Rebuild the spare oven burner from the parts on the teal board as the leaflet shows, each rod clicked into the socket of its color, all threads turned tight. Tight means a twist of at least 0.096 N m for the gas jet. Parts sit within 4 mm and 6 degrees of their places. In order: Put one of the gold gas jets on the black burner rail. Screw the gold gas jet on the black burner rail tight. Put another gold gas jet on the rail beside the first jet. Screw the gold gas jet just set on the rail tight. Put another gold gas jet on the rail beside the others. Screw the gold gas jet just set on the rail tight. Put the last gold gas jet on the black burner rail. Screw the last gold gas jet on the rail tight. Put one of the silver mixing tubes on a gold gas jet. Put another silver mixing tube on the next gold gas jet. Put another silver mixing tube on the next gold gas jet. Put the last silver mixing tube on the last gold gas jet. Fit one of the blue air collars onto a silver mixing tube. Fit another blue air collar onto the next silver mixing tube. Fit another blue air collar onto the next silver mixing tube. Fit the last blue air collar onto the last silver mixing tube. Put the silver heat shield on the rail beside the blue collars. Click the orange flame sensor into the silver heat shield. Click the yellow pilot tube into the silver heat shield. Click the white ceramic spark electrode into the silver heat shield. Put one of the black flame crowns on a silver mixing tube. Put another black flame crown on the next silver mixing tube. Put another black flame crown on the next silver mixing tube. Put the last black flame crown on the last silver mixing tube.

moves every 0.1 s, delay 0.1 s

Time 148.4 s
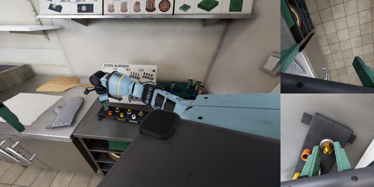C536 R445621374499600500439499580028e518575348 L423555272500600500442500418110e408505197 E445536

R500500500500447500500
R500500500500447500500
R501500500499447500500
R501500500499447500500
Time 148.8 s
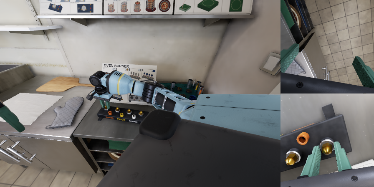C536 R445621374499600500401499511028e518573349 L423555272500600500442500418110e408505197 E445536

R500500500500447500500e501493503
R500500500500448500500
R500499500500447500500
R500499500500447500500
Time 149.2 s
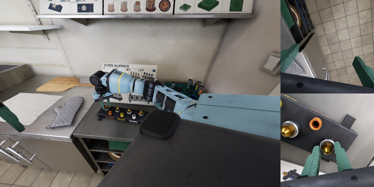C536 R445620374500600500423500437028e519571350 L424555272500600500442500418110e408505197 E445536

R500500500500447500500
R500501500500447500500
R500500500500447500500e501494502
R500500500500447500500
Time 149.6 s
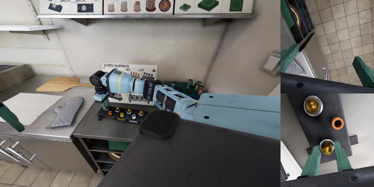C536 R445621374500600500493500400028e519569350 L424555272500600500442500418110e408505197 E445536

R500499500500447500500
R500500500499447500500
R500500501500447500500
R500500500500447500500
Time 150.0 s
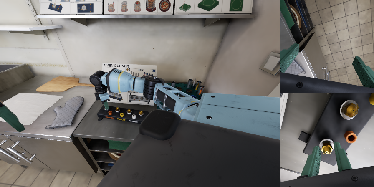C536 R445621374500600500566500425028e519568351 L424555272500600500442500418110e408505197 E445536

R500500500500447500500e501494501
R500500500500447500500
R500499501500447500500
R501501500500447500500
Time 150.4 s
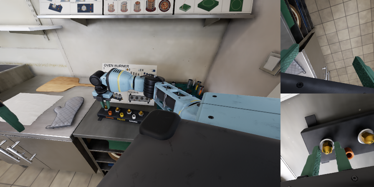C536 R445621374500600500600500496028e519567351 L423555272500600500442500418110e408505197 E445536

R500500500500451500500
R500500500500470500500
R500500500499489500500
hold
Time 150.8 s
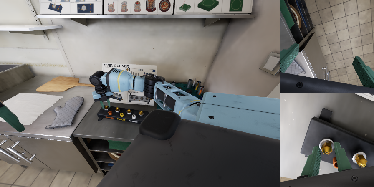C536 R445621374500600500590500543028e519566351 L424555272500600500442500418110e408505197 E445536

R500500500500500500472
hold
hold
hold
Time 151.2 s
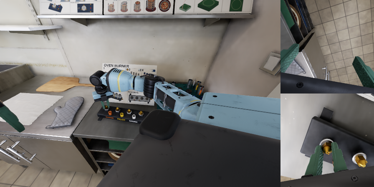C536 R445621374500600500590500543018e519566351 L424555272500600500442500418110e408505197 E445536

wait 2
R501500500500523500500e501498501
R501500500500545500500
R501500500500552500500
R501500500500553500500
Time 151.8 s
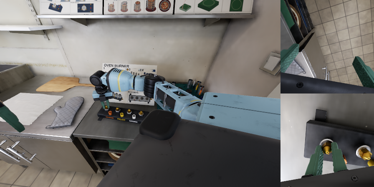C536 R445621374499600500600501501018e520567351 L424555272500600500442500418110e408505197 E445536

R501500500500553500500
R501500500500553499500e500501499
R501500499500553499500
R501500499500554500500
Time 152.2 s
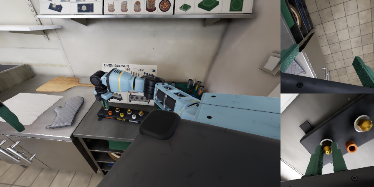C536 R445621374499600500571501429018e520568351 L424555272500600501442500418110e408505197 E445536

R501500499500554499500
R501500499500553499500
R501500499500552499500e499501499
R500500499500552499500
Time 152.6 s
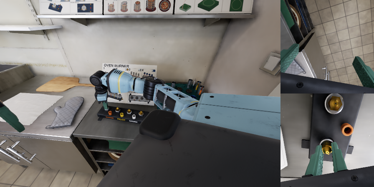C536 R445621374499600500498500400018e519569350 L424555272500600500442500418110e408505197 E445536

R500500499500553499500
R500500499500553500500
R500500499500553500500e500502500
R500500499500553500500
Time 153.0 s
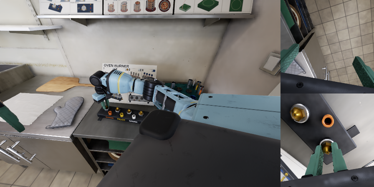C536 R445621374499600500426500432018e519571350 L423555272500600500442500418110e408505197 E445536

R500500499500553500500
R500500499500553500500
R500500499500552500500
R500500499500553500500e498502499
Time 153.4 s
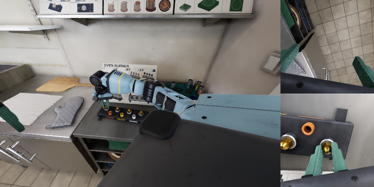C536 R445621374499600501400499506018e519573349 L424555272500600500442500418110e408505197 E445536

R500500499500553500500
R500500499500553500500
R500500500500552500500
R500500500500553500500
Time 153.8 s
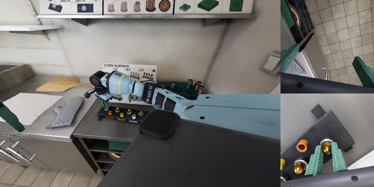C536 R445621374499600500435499576018e518575348 L423555272500600500442500418110e408505197 E445536

R500500500500553500500e499503499
R500500500500549500510
R500500500500531500500
R500500500500511500500
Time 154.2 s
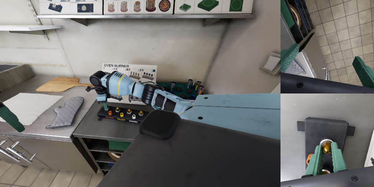C536 R445621374499600500503500600028e518577348 L424555272500600500442500418110e408505197 E445536

hold
R500500500500496500500
R500500500500479500500
R500499500500460500500
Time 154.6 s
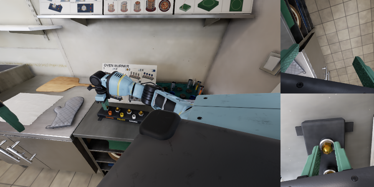C536 R445621374499600500501500600028e518576348 L424555272500600500442500418110e408505197 E445536

R500500500500451500500
R500500500500450500500e501493502
R500500500499450500500
R499500500499450500500
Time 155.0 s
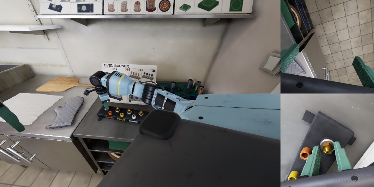C536 R445621374499600500434499575028e518574349 L423555272500600501442500418110e408505197 E445536

R500501499500450500500
R500499499500449500500
R500500500500449500500e502494503
R500501500500450500500
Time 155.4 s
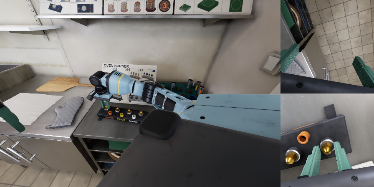C536 R445621374500600500400500508028e518573349 L423555272500600500442500418110e408505197 E445536

R500500500500451500500
R500499500499450500500
R500500500499450500500
R500500500500450500500
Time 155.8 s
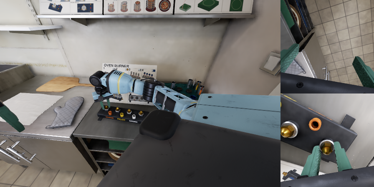C536 R445621373500600500422500438028e519571350 L424555272500600501442500418110e408505197 E445536

R500500500500449500500e502494502
R500500500500450500500
R500500500500451500500
R500500500500450500500
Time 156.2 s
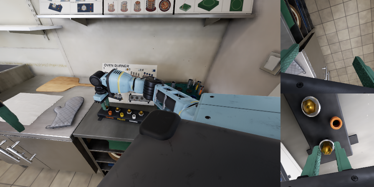C536 R445621373500600500487500401028e519569350 L424554272500600500442500418110e408505197 E445536

R501500500500450500500
R500500500499450500500e501495500
R500500500499450500500
R500500500500453500500
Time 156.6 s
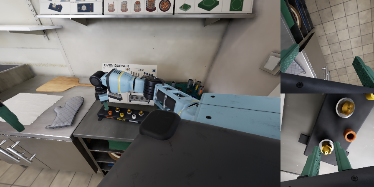C536 R445621373500600500559500419028e519568351 L423555272500600501442500418110e408505197 E445536

R500501500500471500500
hold
R500499500500499501500
R500500500500500501472
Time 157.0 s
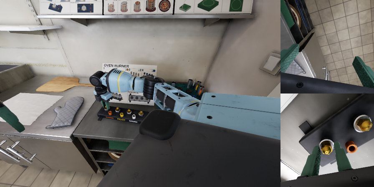C536 R445621373500600500583500445028e519568351 L423555272500600500442500418110e408505197 E445536

hold
hold
hold
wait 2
R500500499500523499500
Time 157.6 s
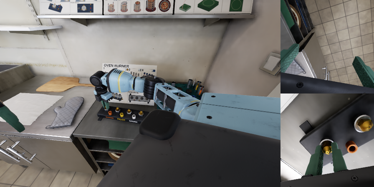C536 R445621374499600500583501445018e519568351 L423555272500600500442500418110e408505197 E445536

R500500499500546499500
R500500499500553500500e499501500
R500500499500554500500
R500500499500554499500
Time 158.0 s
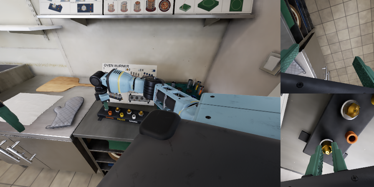C536 R445621374499600501534501406018e519569350 L423555272500600500442500418110e408505197 E445536

R500500499500554500500
R500500499500554500500e500502499
R500500499500555500500
R500500499500555500500
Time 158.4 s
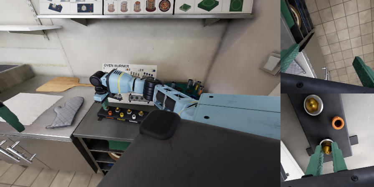C536 R445621374500600501454500411018e519570350 L423555272500600500442500418110e408505197 E445536

R500500499500554500500
R500500499500553500500e499503499
R500500499500554500500
R499500499500555500500
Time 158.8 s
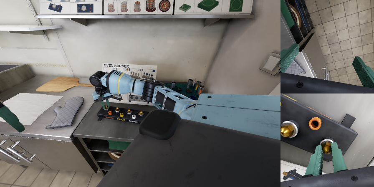C536 R445621374500600500404500473018e518572349 L423555272500600500442500418110e408505197 E445536

R499500499500554500500
R499500499500553500500e499503499
R499500499500552500500
R499500499500540500500
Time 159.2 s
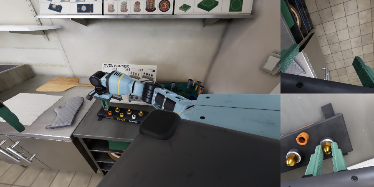C536 R445621374500600500415500552018e518574349 L423555272500600500442500418110e408505197 E445536

R499500499500526500500
R499500499500520500500 L500500500
R499500499500520500500
R499500499500520500500
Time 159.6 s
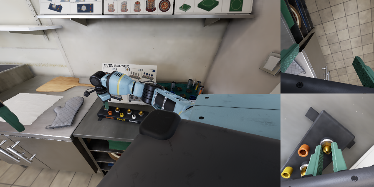C536 R445621374499600500443500582018e518575348 L424555272500600500442500418110e408505197 E445536

R499500499500518500500
R499500499500514500500e500498501
R499500499500510500500
R499500499500507500500
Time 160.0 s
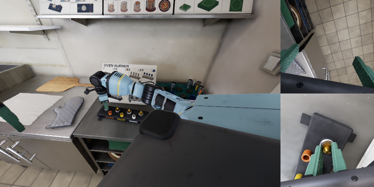C536 R445621374499600500464500593018e518575348 L424555272500600500442500418110e408505197 E445536

R500500500500500500500
hold
hold
hold
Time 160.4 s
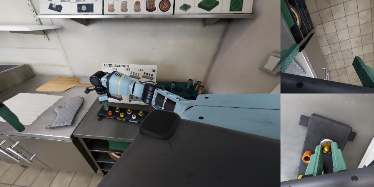C536 R445621374499600500466500594018e518575348 L424555272500600500442500418110e408505197 E445536

hold
R500500500500499500510
hold
hold
R500500500
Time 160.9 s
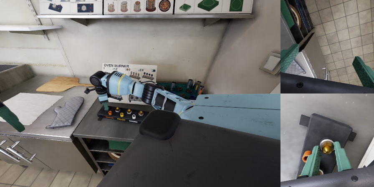C536 R445621374499600500466500594028e518575348 L424555272500600500442500418110e408505197 E445536

hold
R500494500
R500486500
R500478500
R500473500
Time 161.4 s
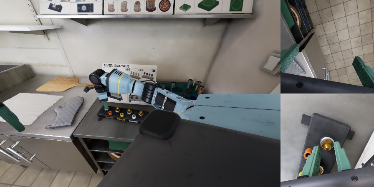C536 R445615374499600500466499594028e518573349 L424555272500600500442500418110e408505197 E445536

R500472500
R500475500
R499480500
R499484500
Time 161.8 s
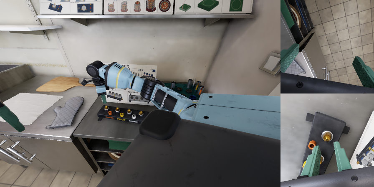C536 R445604374499600500466499594028e517569350 L424555272500600500442500418110e408505197 E445536

R500490500
hold
hold
hold
B501497500
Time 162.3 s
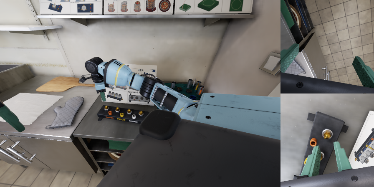C536 R445602374499600500466499594028e516568350 L424555272500600500442500418110e408505197 E445536

B505492500
B509485500
B513478500
B515472501
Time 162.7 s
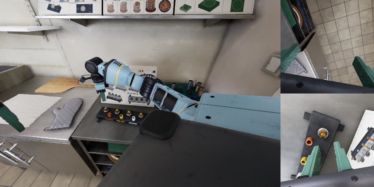C536 R445602374499600501465499594028e516568350 L424555272500600501442500418110e408505197 E445536

B517469501
B518467500
B518468500
B517470501
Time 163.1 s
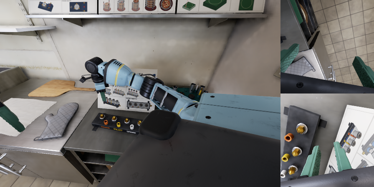C536 R445602374499600500465499594028e516568350 L424555272500600500442500418110e408505197 E445536

B515474501
B512480500
B508487500
B503493500
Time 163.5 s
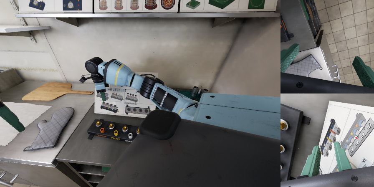C536 R445602374499600500466500594028e516568349 L424555272500600500442500418110e408505196 E445536

hold
hold
hold
hold
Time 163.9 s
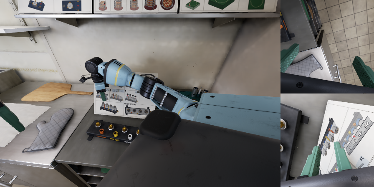C536 R445602374499600500465499594028e516568350 L424555272500600501442500418110e408505197 E445536

hold
hold
hold
hold
hold
